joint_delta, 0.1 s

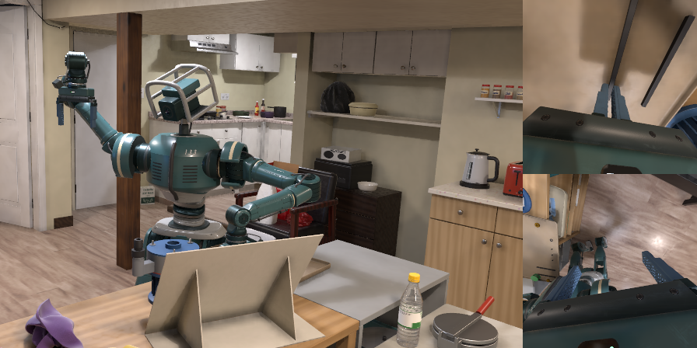R joints -1 135 41 97 -36 112 -144, 297 -292 467, 0 0 -100, 0 -100 0, 110. L joints 76 67 -91 110 -100 78 107, 410 315 18, 1 -1 -100, 90 -45 1, 8. Torso joints 408. Base. Camera 1947 684 652, -97 -19 -18, -20 98 5

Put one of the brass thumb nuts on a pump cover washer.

R501500500501501500501500 L498516500513498497498493
